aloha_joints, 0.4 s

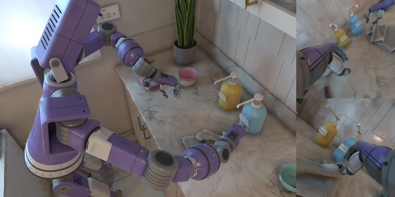R joints 90 51 -103 66 -125 -12 -148, 669 -282 61, 51 22 -83, 76 34 56, 32, tips 15 23 124, 21 70 125, 4 70 125, -13 70 122. L joints 105 36 -100 115 41 -65 77, 499 30 125, 8 -2 -100, -96 28 -9, 29, tips 15 -25 124, 21 -69 125, 4 -69 125, -12 -69 122. Torso joints 490. Camera 132 -775 983, 21 68 -70, 92 -38 -9
[1.837, 0.626, -1.754, 2.013, 0.720, -1.142, 1.345, 0.30, 0.015, -0.025, 0.124, 0.021, -0.069, 0.125, 0.004, -0.069, 0.125, -0.012, -0.069, 0.122, 1.565, 0.890, -1.796, 1.153, -2.184, -0.218, -2.585, 0.34, 0.015, 0.023, 0.124, 0.021, 0.070, 0.125, 0.004, 0.070, 0.125, -0.013, 0.070, 0.122, 0.490]

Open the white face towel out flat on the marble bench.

[1.837, 0.626, -1.754, 2.012, 0.720, -1.141, 1.345, 0.30, 0.015, -0.025, 0.125, 0.021, -0.068, 0.126, 0.004, -0.069, 0.125, -0.012, -0.069, 0.122, 1.315, 1.073, -1.339, 1.558, -2.205, 0.131, -2.756, 0.34, 0.015, 0.023, 0.124, 0.021, 0.070, 0.125, 0.004, 0.070, 0.125, -0.013, 0.070, 0.122, 0.490]
